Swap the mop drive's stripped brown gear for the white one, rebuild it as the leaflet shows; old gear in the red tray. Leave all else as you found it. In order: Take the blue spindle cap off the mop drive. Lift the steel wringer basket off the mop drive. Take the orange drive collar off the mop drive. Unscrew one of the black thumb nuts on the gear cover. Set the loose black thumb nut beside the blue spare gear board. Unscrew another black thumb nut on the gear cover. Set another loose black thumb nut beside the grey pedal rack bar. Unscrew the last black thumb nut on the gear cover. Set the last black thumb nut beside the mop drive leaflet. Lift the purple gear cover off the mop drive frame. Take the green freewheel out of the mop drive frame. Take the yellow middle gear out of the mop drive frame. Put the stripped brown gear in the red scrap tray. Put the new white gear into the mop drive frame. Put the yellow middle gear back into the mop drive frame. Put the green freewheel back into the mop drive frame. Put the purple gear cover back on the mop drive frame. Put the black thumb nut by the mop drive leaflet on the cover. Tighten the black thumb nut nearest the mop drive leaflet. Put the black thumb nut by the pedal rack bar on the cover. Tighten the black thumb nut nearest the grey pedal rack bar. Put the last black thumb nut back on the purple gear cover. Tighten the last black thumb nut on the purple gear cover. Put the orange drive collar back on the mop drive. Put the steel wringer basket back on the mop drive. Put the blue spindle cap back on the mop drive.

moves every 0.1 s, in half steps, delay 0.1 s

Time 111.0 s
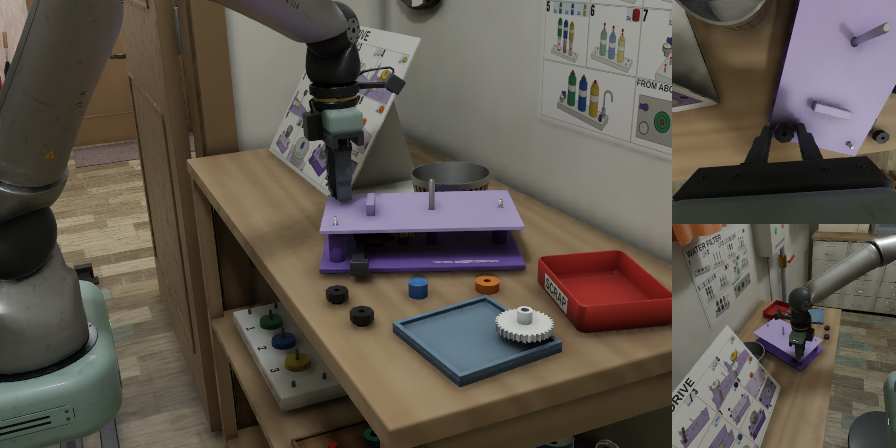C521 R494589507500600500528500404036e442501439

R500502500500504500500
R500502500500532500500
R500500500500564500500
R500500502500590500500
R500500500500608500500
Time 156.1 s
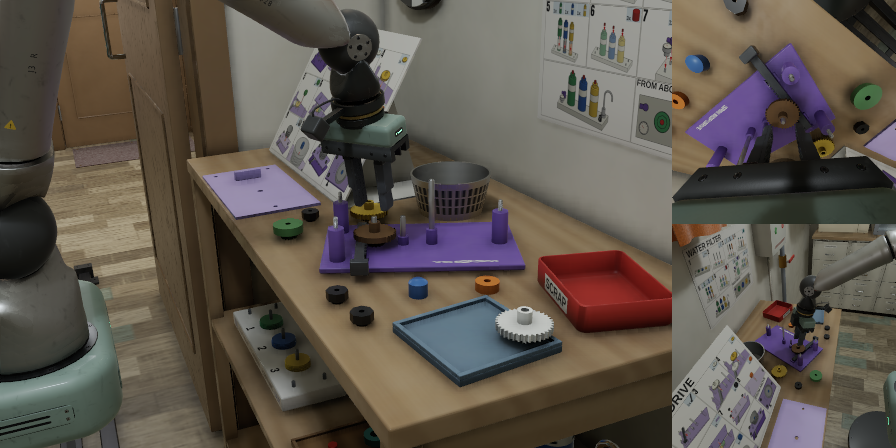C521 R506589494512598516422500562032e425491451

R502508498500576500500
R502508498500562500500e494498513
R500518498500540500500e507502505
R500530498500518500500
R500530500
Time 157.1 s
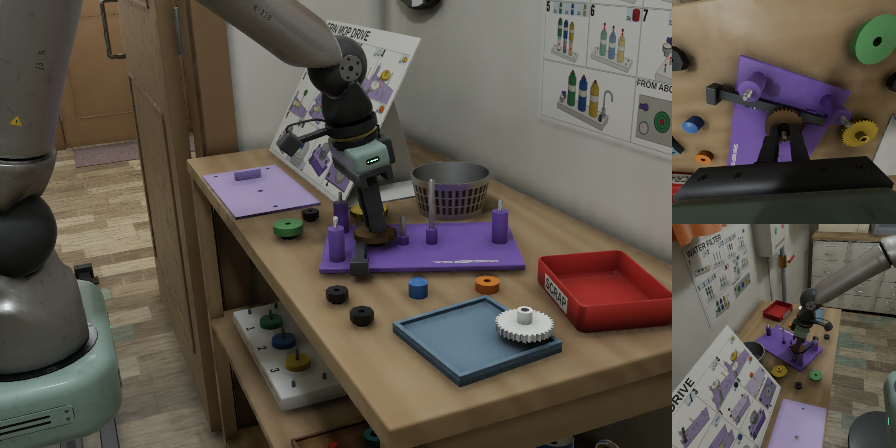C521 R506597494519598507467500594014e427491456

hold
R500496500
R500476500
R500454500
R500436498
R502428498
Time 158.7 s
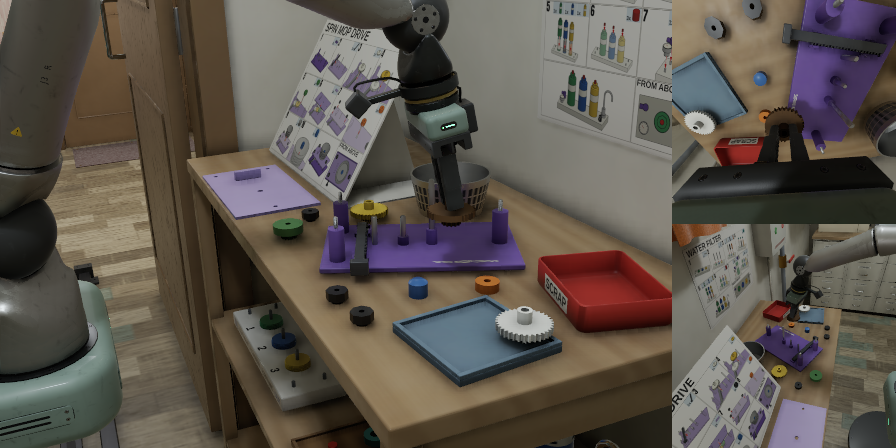C521 R532582467519598503485499599014e436496448

R589516451498514498500
R591516455498514500500
R592516460500516500500
R589516463500514498500
R570512471500510498500
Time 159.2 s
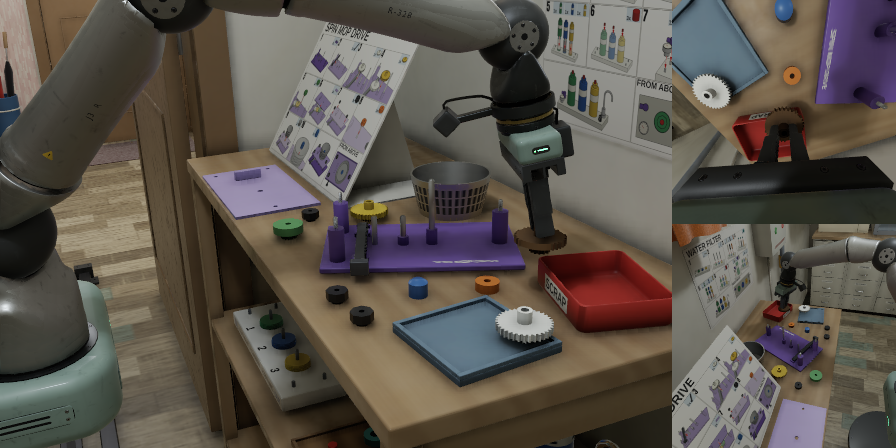C521 R559587453519598500502500600014e461516444

R547508479500508498500
R522502490
R508500499
hold
hold
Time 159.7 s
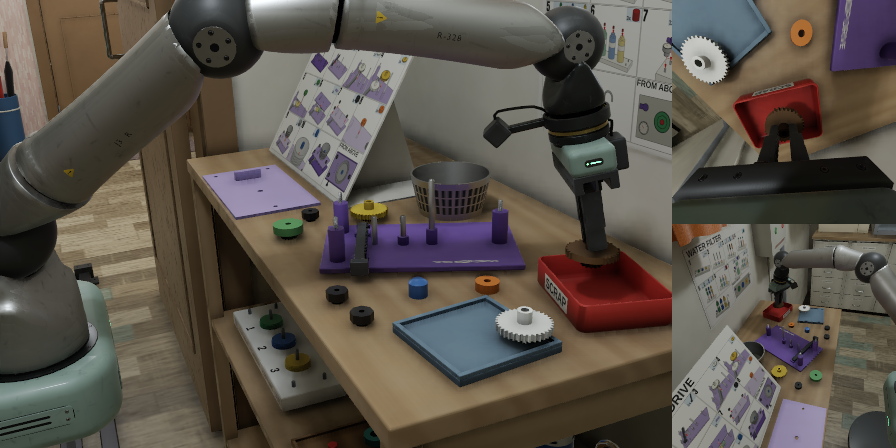C521 R568588449520598499506500600014e466522445

R500518500
R500536500
R500544500
R500540500
R500532500
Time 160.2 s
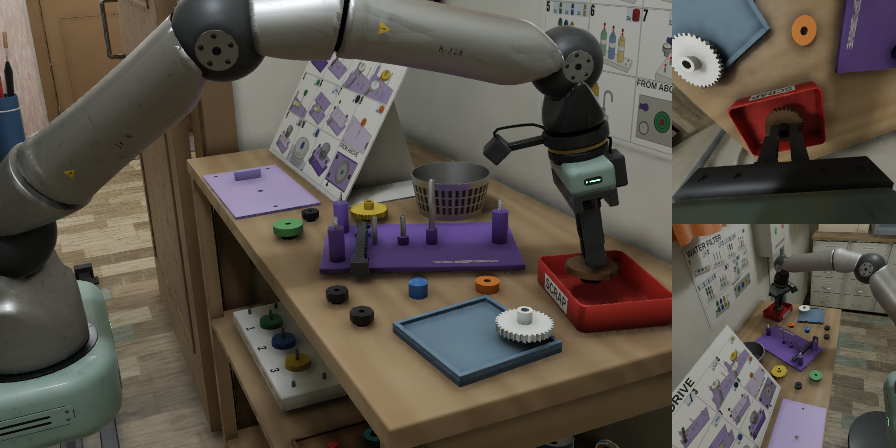C521 R568594449520598499506500600014e467523444

R500520500
hold
R500502500
hold
hold
R500500500500500500518
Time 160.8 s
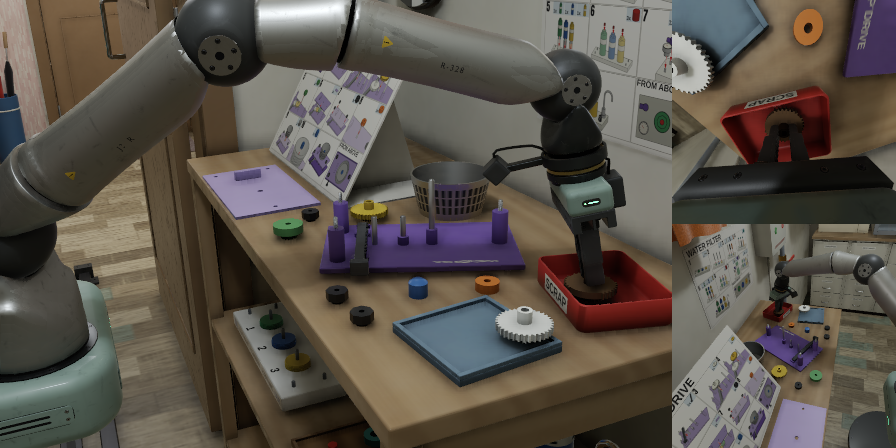C521 R568599449520598499506500600014e468524444

hold
hold
hold
R500490500
R500472500
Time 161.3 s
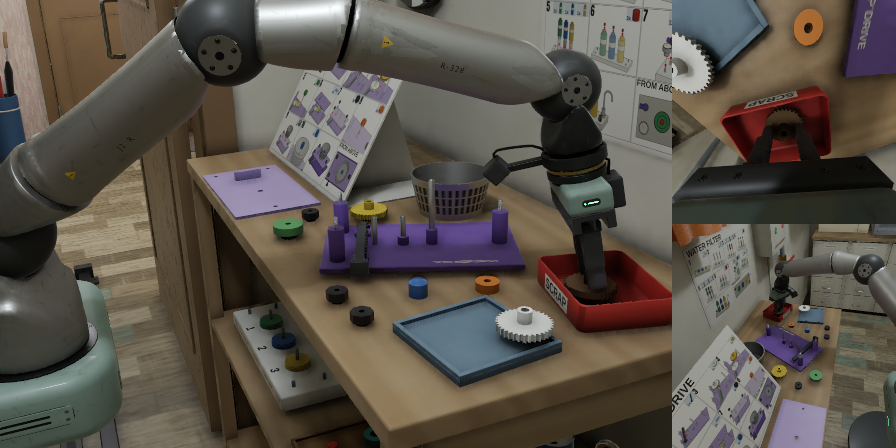C521 R568599449520598499506500600032e468524444

R493460497500492502500
R484460489501480504500
R471472473499462506500e481488465
R453484458498440511500
R441496448496424513500
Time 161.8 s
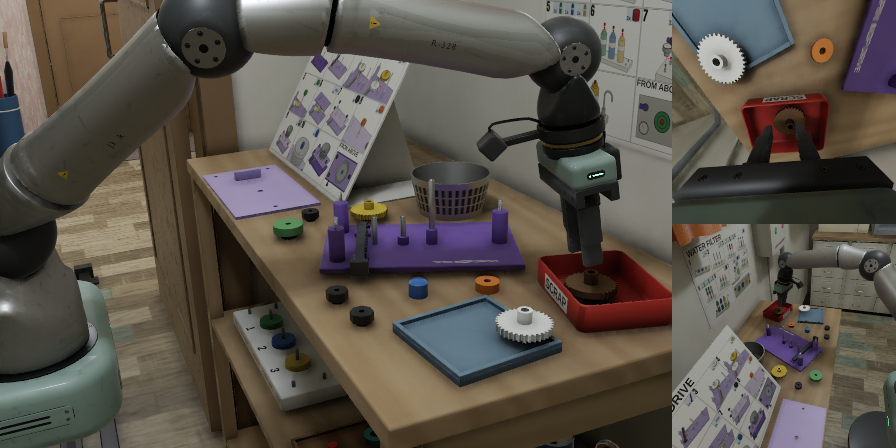C521 R563590445516599502484500599032e464521440

R437504445494418513500
R438510442492418514500
R440510442492420512500
R448508451491430508500
R460504463493448505500
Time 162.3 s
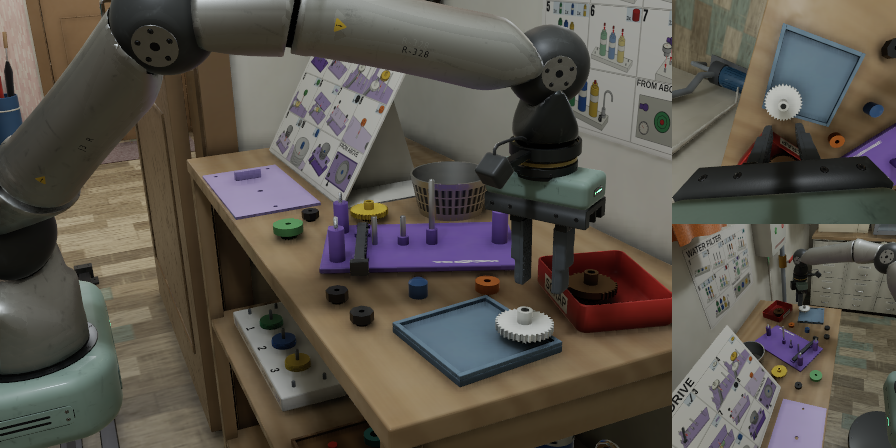C521 R546592429502600503420500560032e457518428

R478502478496470503500
R492502491498488502500
hold
hold
hold
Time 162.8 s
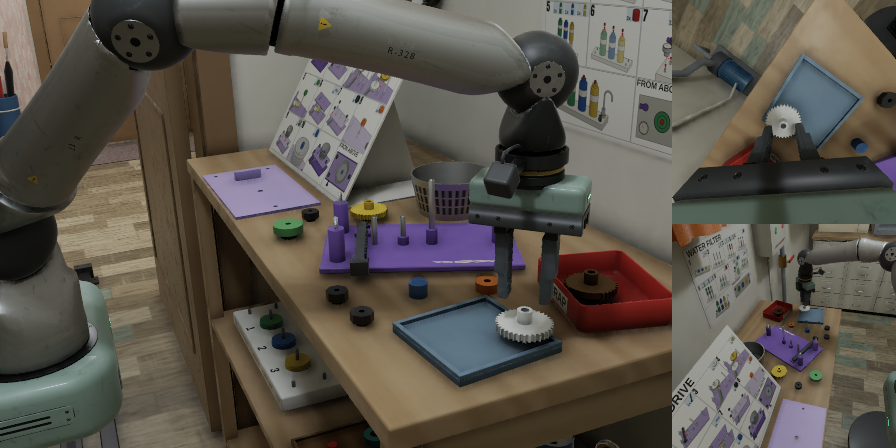C521 R542592426500600500410500543032e454516425

hold
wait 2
R500516500
R502530500
R502530500
R500520500e502506489
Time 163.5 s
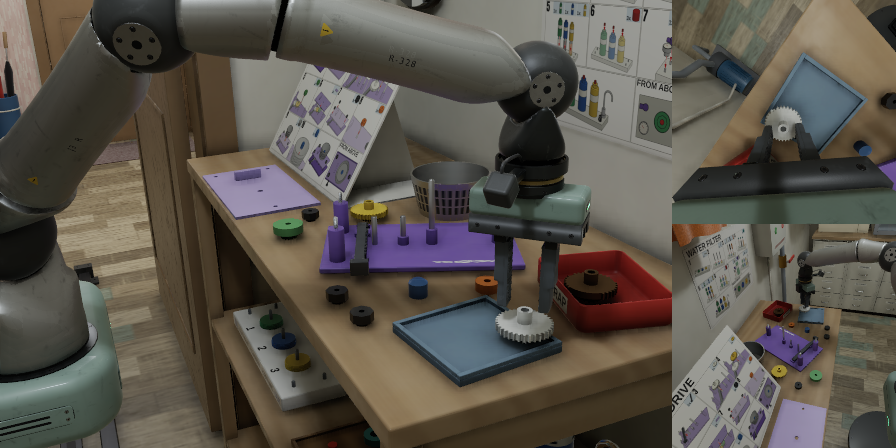C521 R542596425500600500410499544032e455517425

hold
hold
hold
R500500500500500500468
hold
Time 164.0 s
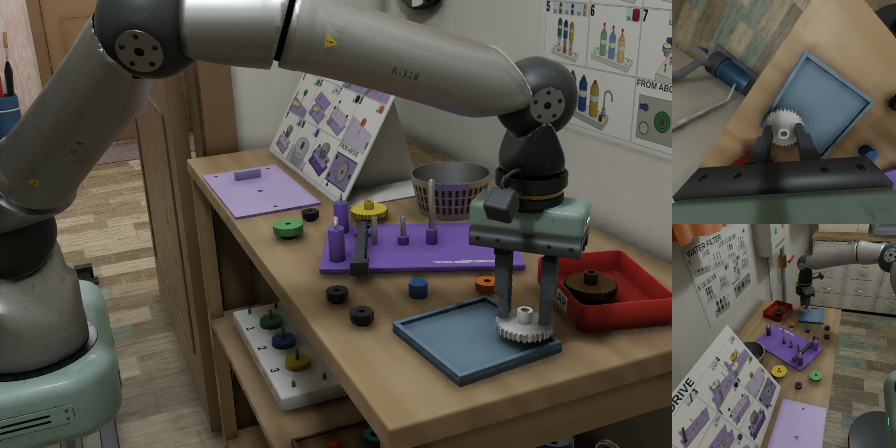C521 R542598425500600500410500544032e455518423

hold
hold
R500490500
R498470502
R494452513
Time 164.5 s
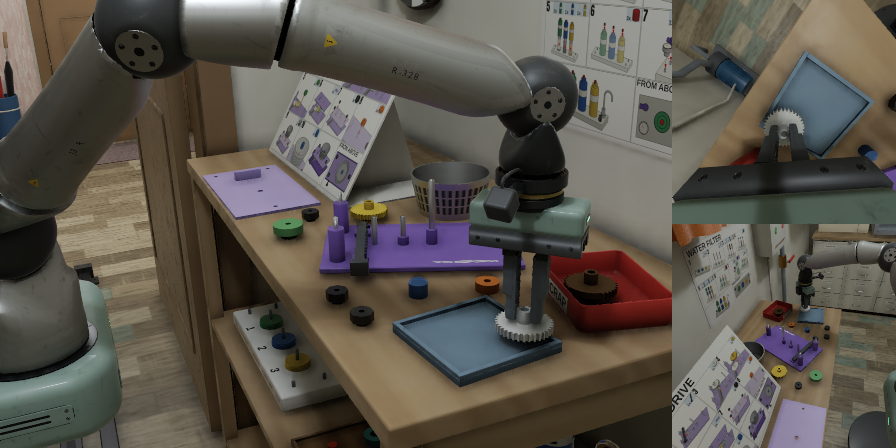C521 R542597425500600500410499544015e454517424

R483448532
R471456552500502500500
R460468570500504500500
R455482584500504500500
R453492588500504500500
